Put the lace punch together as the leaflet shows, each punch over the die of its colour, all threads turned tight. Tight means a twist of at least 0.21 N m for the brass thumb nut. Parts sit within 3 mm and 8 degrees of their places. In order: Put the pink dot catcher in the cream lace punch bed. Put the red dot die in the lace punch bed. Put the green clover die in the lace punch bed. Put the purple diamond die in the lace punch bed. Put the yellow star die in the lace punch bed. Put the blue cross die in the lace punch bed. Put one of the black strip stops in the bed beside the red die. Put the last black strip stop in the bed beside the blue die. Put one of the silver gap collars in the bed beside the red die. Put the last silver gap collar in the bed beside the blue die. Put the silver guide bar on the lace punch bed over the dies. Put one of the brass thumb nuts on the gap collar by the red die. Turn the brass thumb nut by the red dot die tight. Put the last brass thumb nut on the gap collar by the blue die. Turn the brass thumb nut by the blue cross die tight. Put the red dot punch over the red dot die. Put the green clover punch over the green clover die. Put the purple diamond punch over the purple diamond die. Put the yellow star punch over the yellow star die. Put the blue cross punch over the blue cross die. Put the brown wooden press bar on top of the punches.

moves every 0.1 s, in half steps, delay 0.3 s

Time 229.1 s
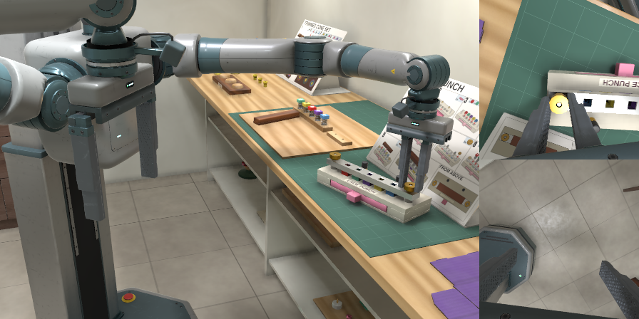C523 R461579409500600500465500406128e377518395 L600626509500600500432500573027e550563578

L499498503502630499500
L499498503502630499500
L499498503502630499500
L499498503502604499500
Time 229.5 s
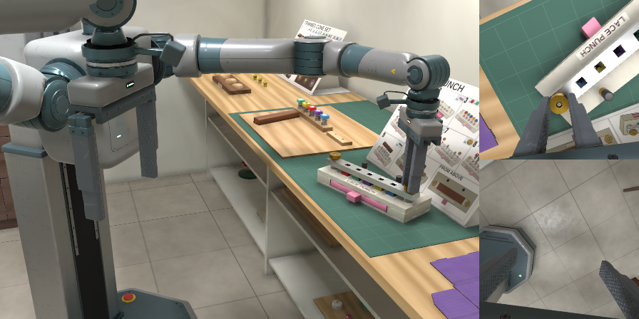C523 R461579409500600500465500406128e377518395 L600626509500600500504500600027e550563578

L499498503502562499500
hold
hold
hold
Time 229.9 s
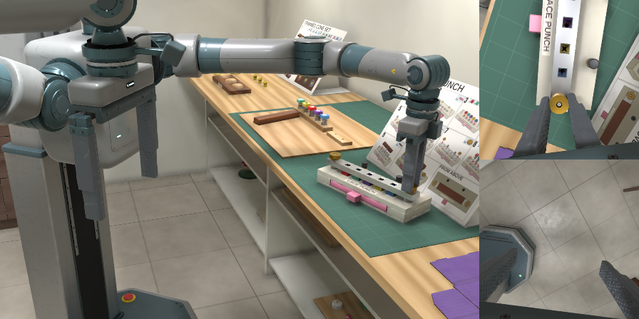C523 R461579409500600500465500406128e377518395 L600626509500600500568500574027e550563578

L499498503500500500512
hold
hold
L497498502502472499500
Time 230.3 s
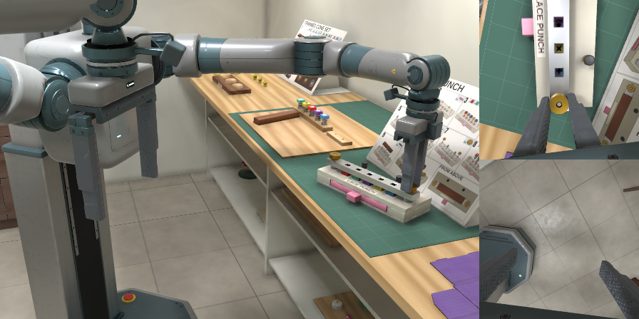C523 R461579409500600500465500406128e377518395 L600626509500600500572500570027e550563578

L498498504502430499500
L498498504500394500500
L499498503499376498500
L499500503499372498500
